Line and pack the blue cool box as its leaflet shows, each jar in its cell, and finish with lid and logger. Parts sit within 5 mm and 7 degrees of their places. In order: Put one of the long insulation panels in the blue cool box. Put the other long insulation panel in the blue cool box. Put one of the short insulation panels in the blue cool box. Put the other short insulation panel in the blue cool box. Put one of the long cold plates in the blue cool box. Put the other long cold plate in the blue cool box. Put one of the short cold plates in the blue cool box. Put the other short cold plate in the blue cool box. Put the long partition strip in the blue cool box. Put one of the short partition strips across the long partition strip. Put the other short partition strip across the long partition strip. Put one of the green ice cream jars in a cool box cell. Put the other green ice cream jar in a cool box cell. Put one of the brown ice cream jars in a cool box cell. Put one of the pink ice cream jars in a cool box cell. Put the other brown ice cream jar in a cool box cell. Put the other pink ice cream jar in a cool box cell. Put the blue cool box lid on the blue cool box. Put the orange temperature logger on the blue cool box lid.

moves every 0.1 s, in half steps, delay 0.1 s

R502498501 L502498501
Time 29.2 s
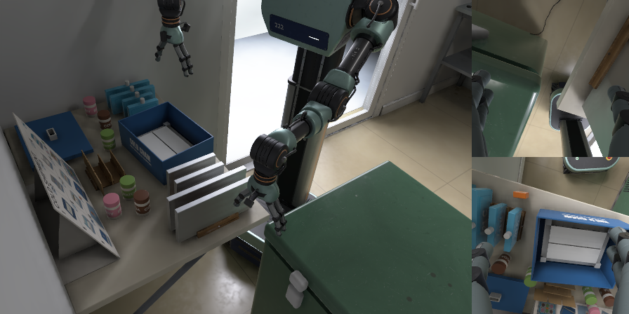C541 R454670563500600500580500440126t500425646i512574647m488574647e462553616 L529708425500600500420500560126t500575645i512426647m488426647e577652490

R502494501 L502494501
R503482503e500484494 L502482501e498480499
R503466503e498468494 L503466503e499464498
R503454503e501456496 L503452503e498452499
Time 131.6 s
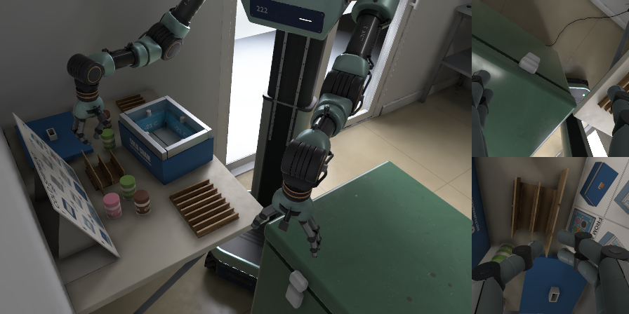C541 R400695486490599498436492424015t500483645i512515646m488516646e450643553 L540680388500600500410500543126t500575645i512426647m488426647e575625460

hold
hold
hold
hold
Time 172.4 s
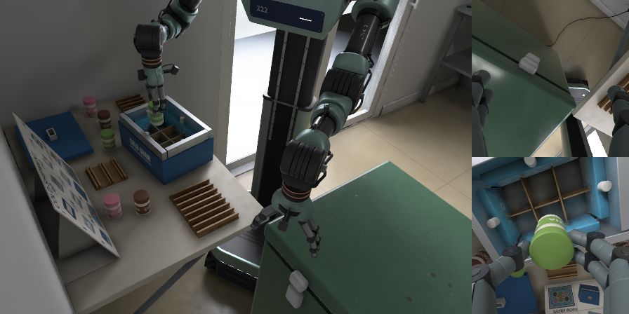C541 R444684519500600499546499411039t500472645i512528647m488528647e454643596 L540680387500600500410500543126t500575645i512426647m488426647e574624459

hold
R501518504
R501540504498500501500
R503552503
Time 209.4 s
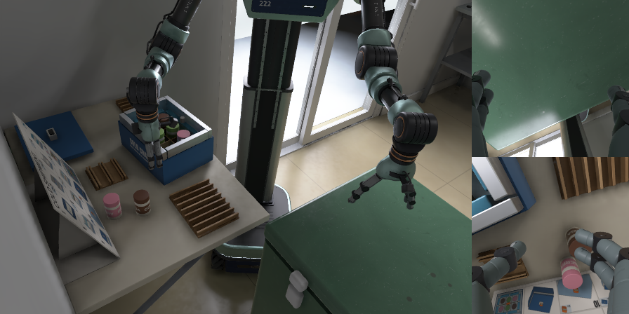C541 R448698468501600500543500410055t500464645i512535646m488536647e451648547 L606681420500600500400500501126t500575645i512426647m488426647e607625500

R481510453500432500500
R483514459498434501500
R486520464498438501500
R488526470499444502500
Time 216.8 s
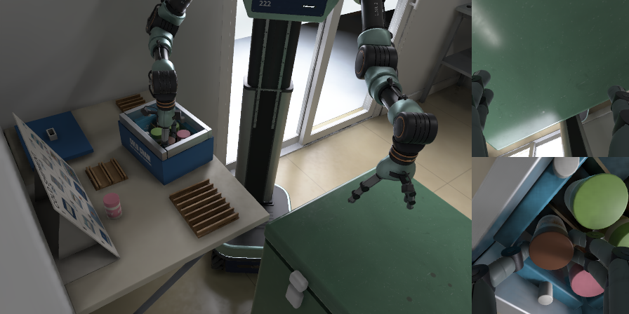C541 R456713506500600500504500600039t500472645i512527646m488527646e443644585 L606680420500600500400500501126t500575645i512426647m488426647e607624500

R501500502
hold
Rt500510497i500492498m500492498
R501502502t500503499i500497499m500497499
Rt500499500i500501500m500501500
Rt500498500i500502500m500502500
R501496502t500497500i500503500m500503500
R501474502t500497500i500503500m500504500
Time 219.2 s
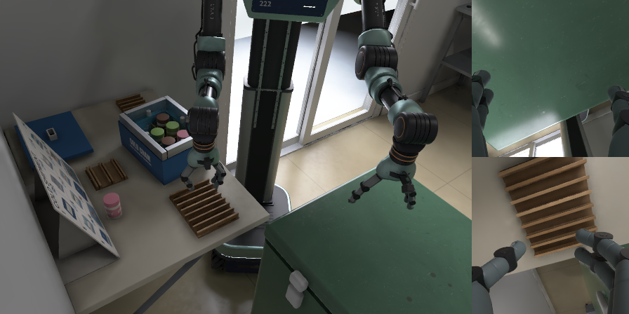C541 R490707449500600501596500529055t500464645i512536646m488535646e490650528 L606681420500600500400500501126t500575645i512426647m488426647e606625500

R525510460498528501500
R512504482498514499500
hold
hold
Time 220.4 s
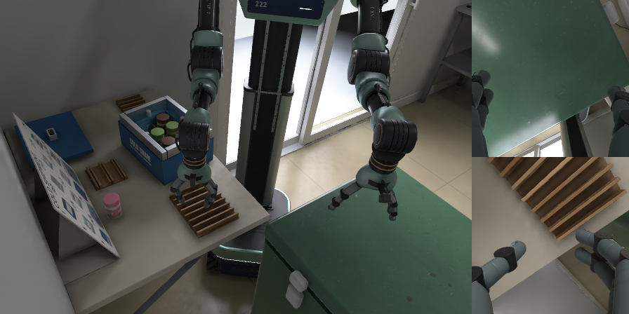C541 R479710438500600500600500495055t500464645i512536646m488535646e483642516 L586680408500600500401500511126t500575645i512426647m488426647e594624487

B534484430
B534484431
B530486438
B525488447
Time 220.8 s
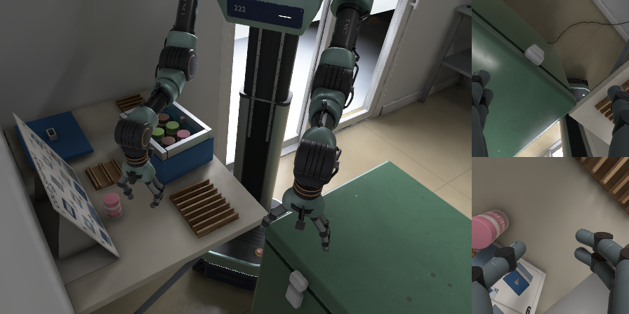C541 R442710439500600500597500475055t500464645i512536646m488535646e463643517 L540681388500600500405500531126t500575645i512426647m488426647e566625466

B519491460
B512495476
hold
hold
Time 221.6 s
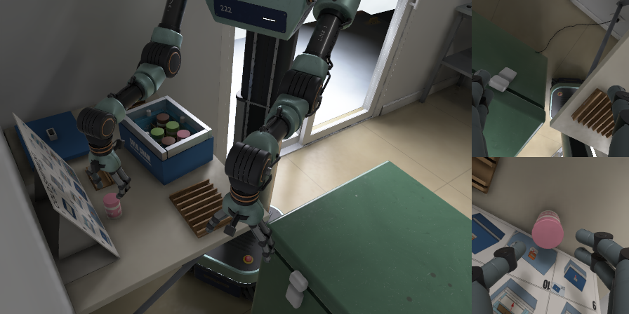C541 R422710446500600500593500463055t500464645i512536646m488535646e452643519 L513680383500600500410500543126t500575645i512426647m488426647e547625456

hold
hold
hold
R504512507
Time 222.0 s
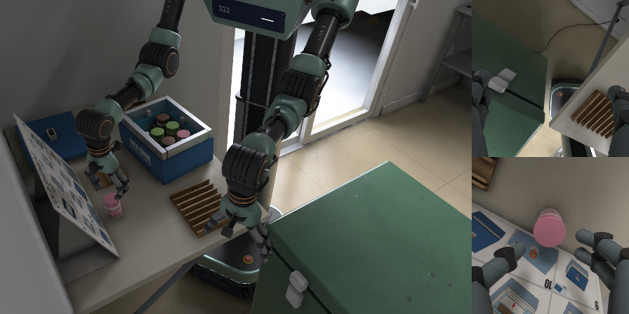C541 R420710445500600500593500463055t500464645i512536646m488535646e451643519 L512681383500600500410500543126t500575645i512426647m488426647e547625455

R502528508
R500534506
R499534502
R501532502
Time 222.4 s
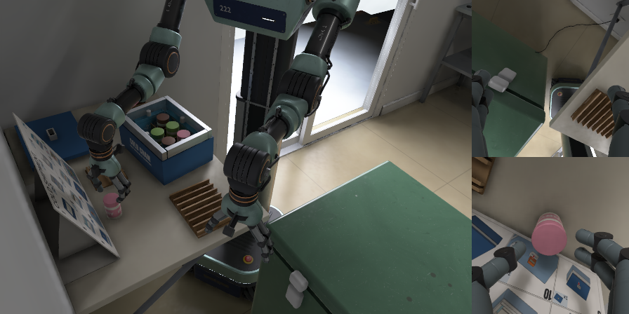C541 R421715446500600500593500463055t500464645i512536646m488535646e451642519 L513681383500600500410500543126t500575645i512426647m488426647e547625455

R501526502t500504500i500496500m500496500
R501516504i500495500m500495500
R501506504t500504500
R503500503t500504500i500495500m500495500
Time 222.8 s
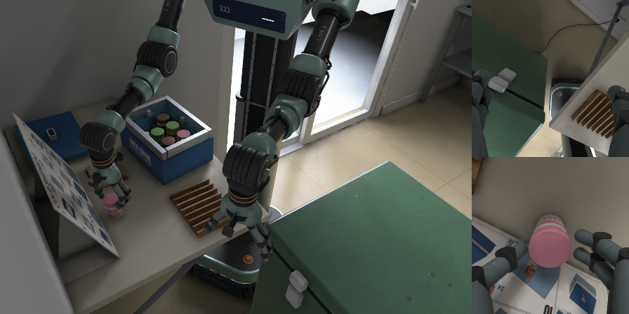C541 R421721446500600500593500463050t500466645i512534646m488533646e450641517 L512681383500600500410500543126t500575645i512426647m488426647e547625455

Rt500504500i500496500m500495500
Rt500504500i500496500m500495500
R501498502t500504500i500496500m500495500
Rt500499500i500496500m500501500
Ri500499500m500501500
Rt500505499i500498499m500496499
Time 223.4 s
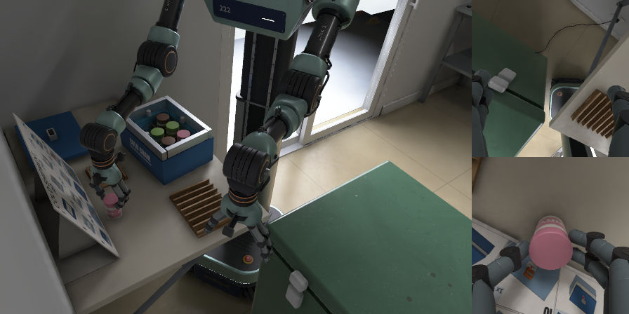C541 R421722446500600500593500463041t500470645i512528646m488528647e450641517 L512681383500600500410500543126t500575645i512426647m488426647e547625455

Rt500511498i500494499m500491499
Rt500515496i500491498m500489497
hold
R501498504i500491498m500489497
R499498504t500513497
hold
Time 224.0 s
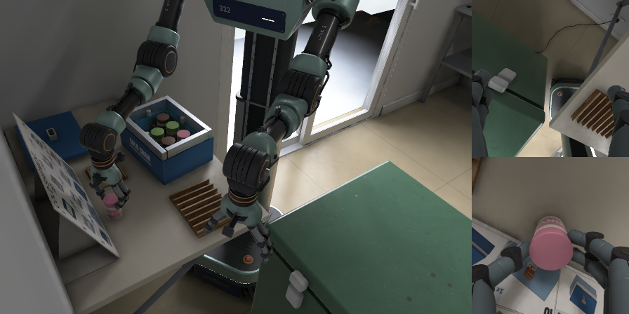C541 R421722446500600500593500463039t500471645i512527646m488528646e450641517 L512681383500600500410500543126t500575645i512426647m488426647e547625455

hold
hold
R501472504
R502442508
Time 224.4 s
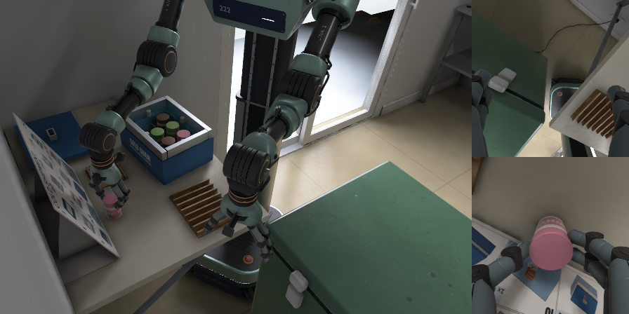C541 R420721446500600500593500463039t500471645i512527646m488528646e450641517 L512681383500600500410500543126t500575645i512426647m488426647e547625455

R502418516498500501500
R504404530496498501500
R506408552494494500500
R507420573493492498500
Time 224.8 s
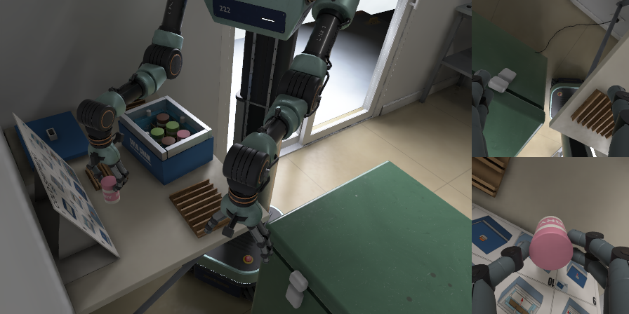C541 R421704450500600498593499464039t500471645i512527646m488528646e453646524 L512681383500600500410500543126t500575645i512426647m488426647e547625455

R507436589493490498500
R508448601493488498500
R510462607493486498500
R511468609493488498500
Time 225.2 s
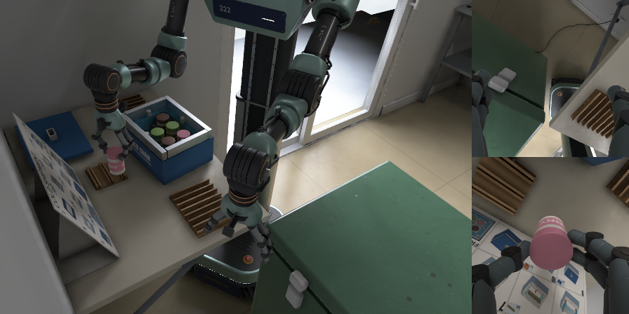C541 R423691469502600492596496472039t500471645i512527646m488528646e454655541 L512681383500600500410500543126t500575645i512426647m488426647e547625455

R512472613495488497500
R511472611498488499500
R514470608499488498500
R516468607502488499500
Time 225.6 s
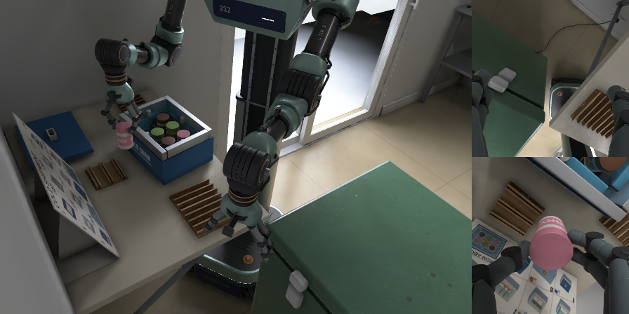C541 R425685493503599488598495480039t500471645i512527646m488528646e448658566 L512680383500600500410500543126t500575645i512426647m488426647e547625455

R518470607506488500500
R523472608511488501500
R527482607513488503500
R527498602511486503500
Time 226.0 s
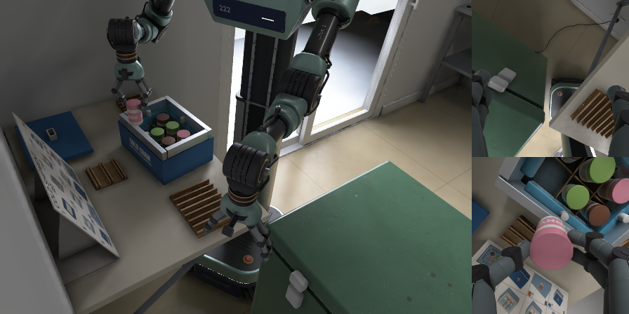C541 R429679515503600494599496489039t500471645i512527646m488528646e433648592 L512680383500600500410500543126t500575645i512426647m488426647e546624455

R526516580509490504500
R520528551507494504500
R513522524
R506508509
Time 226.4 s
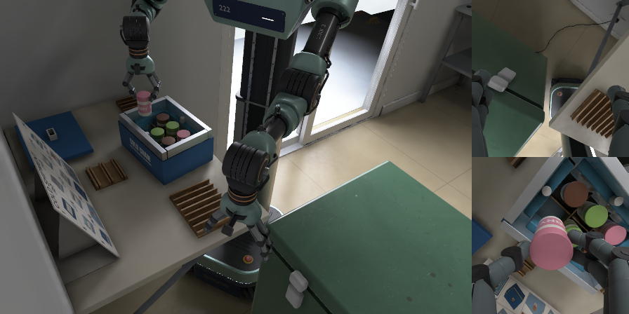C541 R433683530500600500600500496039t500471645i512527646m488528646e427635609 L512680383500600500410500543126t500575645i512426647m488426647e546624455

hold
hold
hold
hold
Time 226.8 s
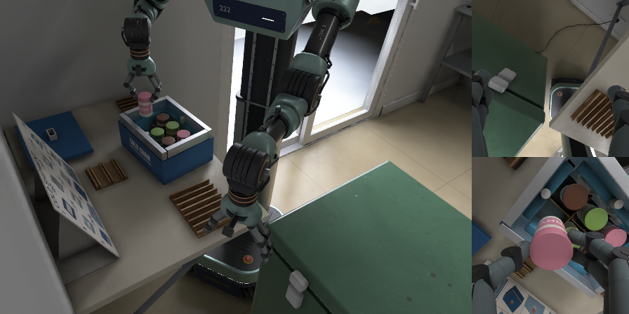C541 R433684530500600500600500496039t500471645i512527646m488528646e429635609 L512681383500600500410500543126t500575645i512426647m488426647e546624455

R502518501
R504538499
R504554501
R502558501
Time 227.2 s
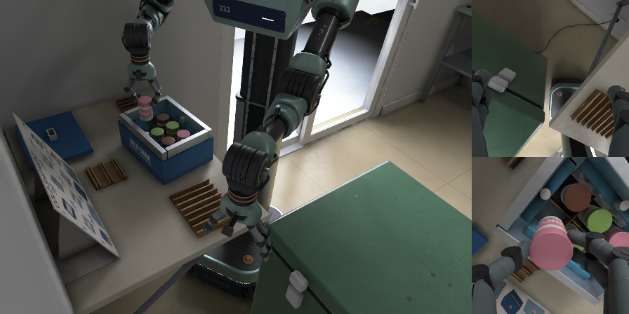C541 R433689530500600500600500496039t500471645i512527646m488528646e435639609 L512681383500600500410500543126t500575645i512426647m488426647e546624455

R502564501
R502562501
R503560503
R501554502
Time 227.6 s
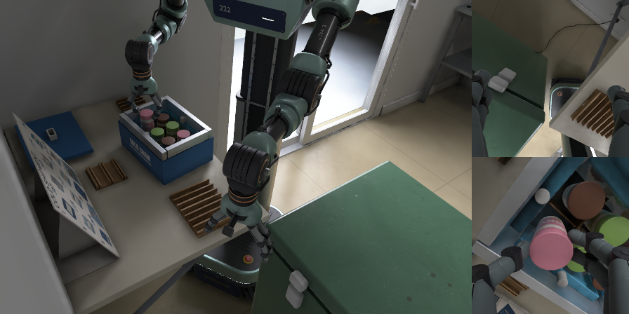C541 R434703530500600500600500496039t500471645i512527646m488528646e448645608 L512681383500600500410500543126t500575645i512426647m488426647e546624455

R501538502498502501500
R502524501
R502518501
R502514501
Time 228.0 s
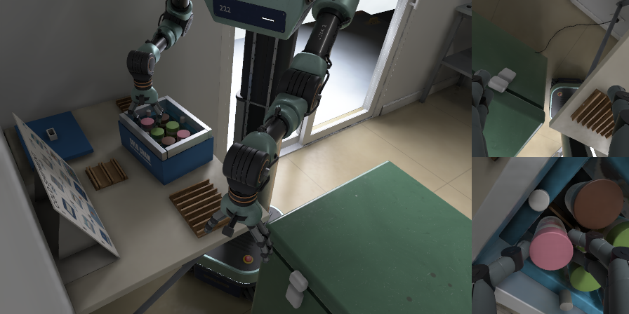C541 R434712530500600500600500495039t500471645i512527646m488528646e454647608 L512681383500600500410500543126t500575645i512426647m488426647e546624455

R501506502
R501500502
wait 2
R501502502t500507499i500495499m500494499
Rt500499500i500499500m500499500
Rt500498500i500502500m500502500
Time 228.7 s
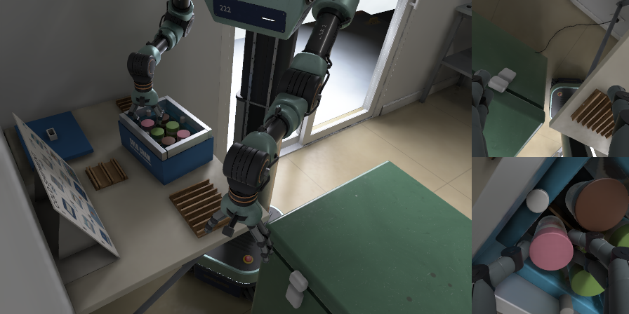C541 R434713530500600499600500495040t500471645i512527646m488528646e455648607 L512681383500600500410500543126t500575645i512426647m488426647e546624455

R501496502t500497500i500503500m500503500
R500472500t500497500i500504500m500504500
R496444499t500497500
R482426496500508500500i500503500
R469424494500522500500t500504500i500496500m500496500
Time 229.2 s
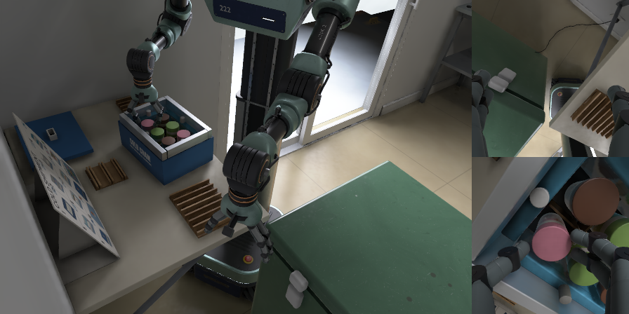C541 R433707530500600499600500495046t500467645i512530646m488532647e452646608 L512681383500600500410500543126t500575645i512426647m488426647e546624455

R450450493500542500500m500495500
R436482494500558500500
R432500495502564499500i500499500m500499500
R431502496500566500500t500506499i500496499m500495499
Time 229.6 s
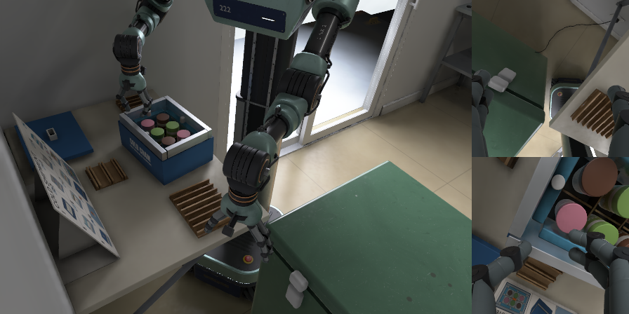C541 R423697528500600500594500467040t500471645i512527646m488528647e430637608 L512681383500600500410500543126t500575645i512426647m488426647e546624455

R429504498500568500500t500502500i500499500m500498500
R432504500500568500500t500507498i500495499m500494499
R434504499498568501500t500498501i500501501m500501501
R432504500498568501500
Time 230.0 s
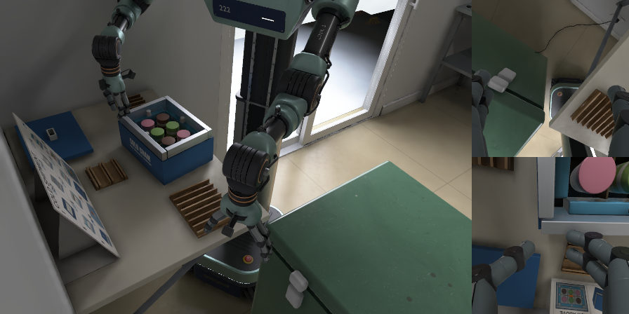C541 R408698527500600501568500427033t500474645i512525646m488525646e417628605 L512681383500600500410500543126t500575645i512426647m488426647e546624455

R434504501500566500500
R434504501500566500500
R436504501501566502500
R438504502501566502500
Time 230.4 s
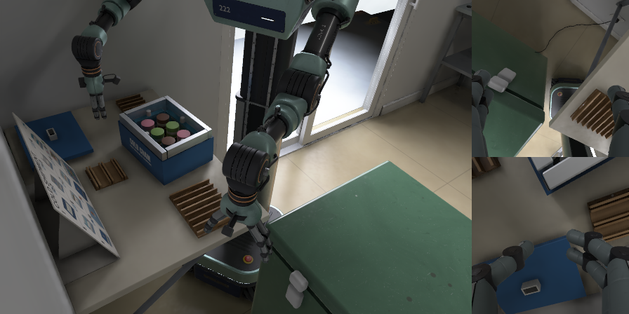C541 R393700527501600500524500403036t500472646i512526647m488526647e411624603 L512681383500600500410500543126t500575645i512426647m488426647e546624455

R441504503500566500500
R439504504500566500500
R441504503501566502500
R443504503501566502500
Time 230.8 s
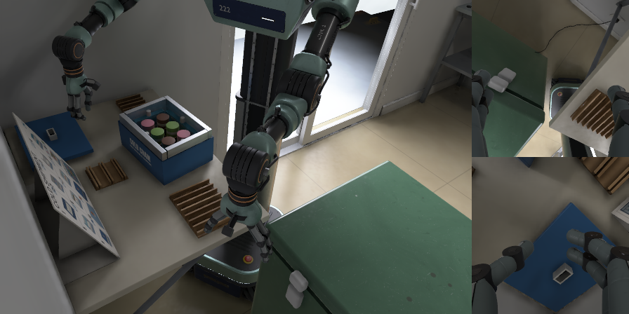C541 R379701527501600500475501403037t500472646i512526647m488526647e409624598 L512680383500600500410500543126t500575645i512426647m488426647e547624455

R443504503499566502500
R440504501498564501500
R435504503500556500500
R426508503501546502500
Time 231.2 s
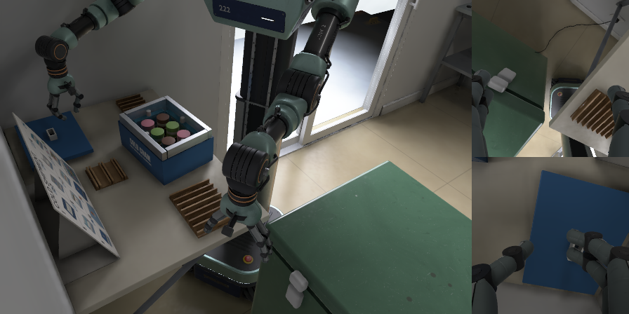C541 R365703527501600500432500427037t500472646i512526647m488526647e408626593 L512680383500600500410500543126t500575645i512426647m488426647e547625455

R421526505501528502500
R421542505
R449552503
R482552501
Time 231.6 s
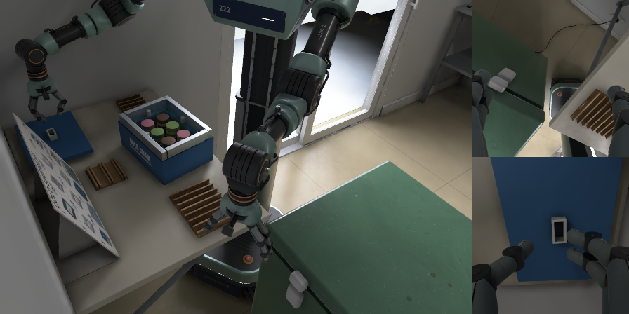C541 R348708528501600500417501444037t500472646i512526647m488526647e407631578 L512680383500600500410500543126t500575645i512426647m488426647e547625455

R499534502
R503510503
hold
hold
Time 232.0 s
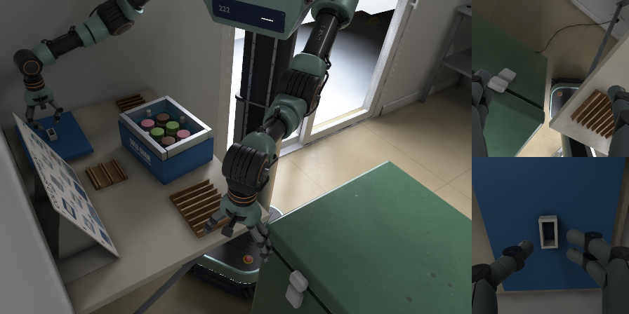C541 R346716528501600500417501444037t500472646i512526647m488526647e408633572 L512681383500600500410500543126t500575645i512426647m488426647e547625455

hold
R502496499
hold
R504494499
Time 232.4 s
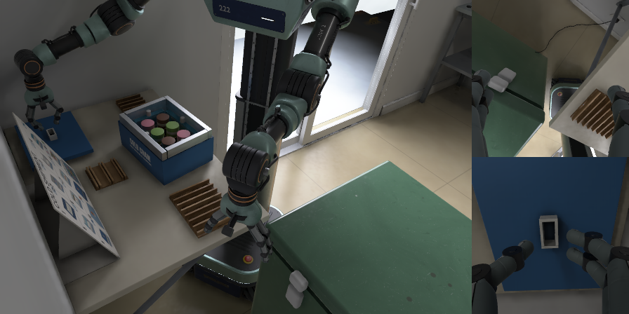C541 R346716528501600500417500444037t500472646i512526647m488526647e408633572 L512680383500600500410500543126t500575645i512426647m488426647e547625455

hold
R504496501
hold
hold
R503514503
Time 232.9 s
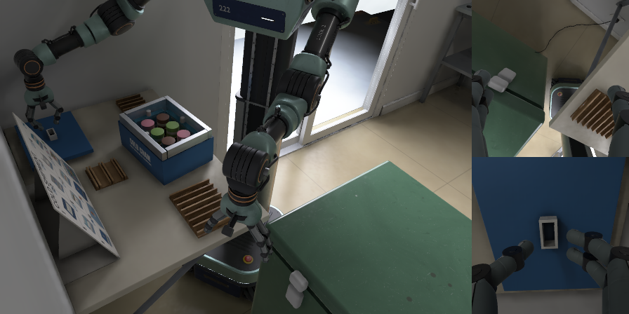C541 R346716527500600500417500443037t500472646i512526647m488526647e408633572 L512680383500600500410500543126t500575645i512426647m488426647e547625455

R503530505
R505536503
R504534501
R504532501
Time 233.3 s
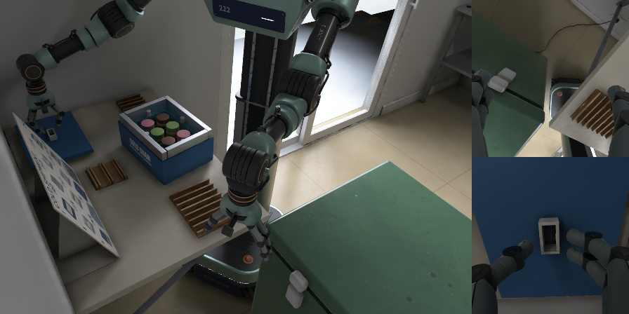C541 R346722528501600500417501444037t500472646i512526647m488526647e409634568 L512680383500600500410500543126t500575645i512426647m488426647e547625455

R502526501t500505500i500496500m500495500
R502518501t500506500i500495500m500494500
R502506501i500495500
R505500503t500506500i500495500m500494500
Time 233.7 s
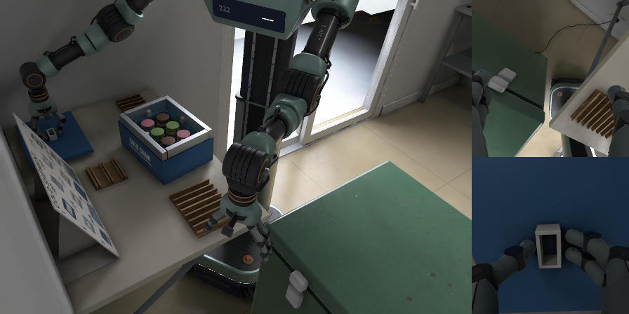C541 R346728528501600500417500444031t500476646i512524647m488523647e409635562 L512681383500600500410500543126t500575645i512426647m488426647e547625455

R505500503t500501500i500495500m500494500
Ri500495500m500494500
Ri500495500m500499500
Ri500494500
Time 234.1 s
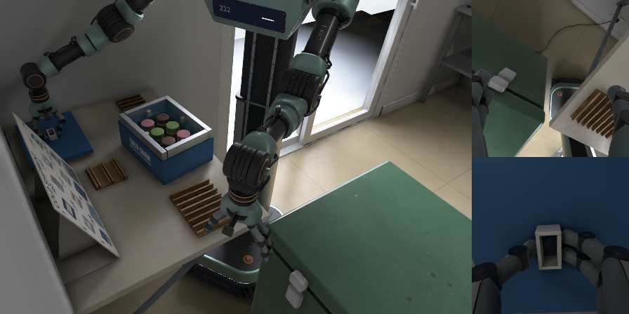C541 R346728528500600500418500443023t500478646i512518647m488518647e409635562 L512681383500600500410500543126t500575645i512426647m488426647e547625455

Rt500507498i500496499m500495499
Rt500519493i500489495m500486495
Rt500529486i500481491m500479491
R504496501t500531485i500478490m500478490
R502472501m500477490
R502444501
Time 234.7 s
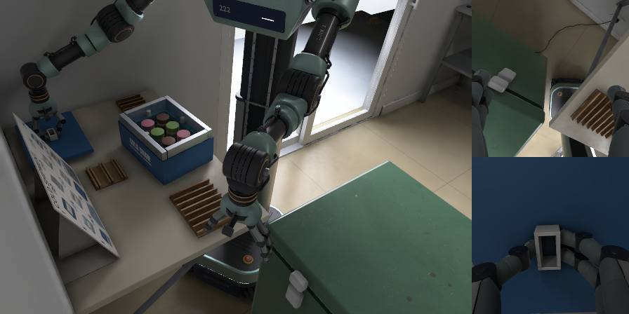C541 R346728528500600500418500443019t500480645i512516646m488516646e409635562 L512680383500600500410500543126t500575645i512426647m488426647e547625455

R501412504
R503392505502500499500
R503382505504500499500
R503384505504500499500
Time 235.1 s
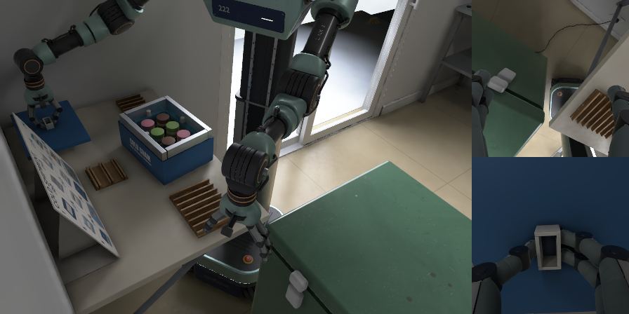C541 R346713528500600501418501443019t500480645i512516646m488516646e407632575 L512680383500600500410500543126t500575645i512426647m488426647e547625455

R502386506503500497500
R500386506505500497500
R502384508505500497500
R512390505505500497500
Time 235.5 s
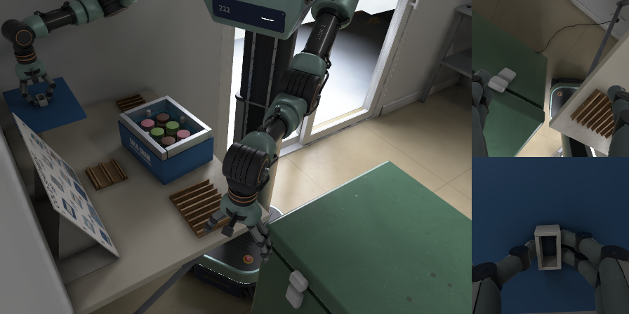C541 R345689529502600504418504443019t500480645i512516646m488516646e401622583 L512680383500600500410500543126t500575645i512426647m488426647e547625455

R542412495
R576444484502500499500
R597482476
R604508472
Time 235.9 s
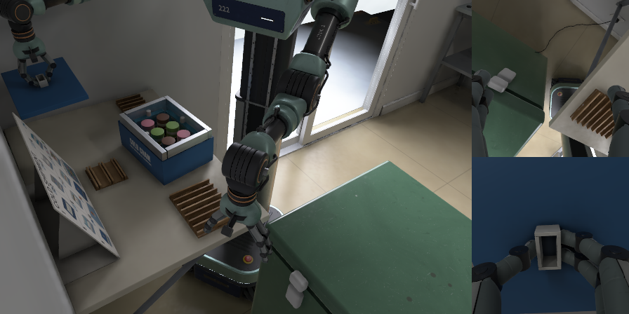C541 R353671528503600507418506443019t500480645i512516646m488516646e397610590 L512680383500600500410500543126t500575645i512426647m488426647e547625455

R604522470
R603526468498500499500
R601526467496500501500
R605526466494500502500
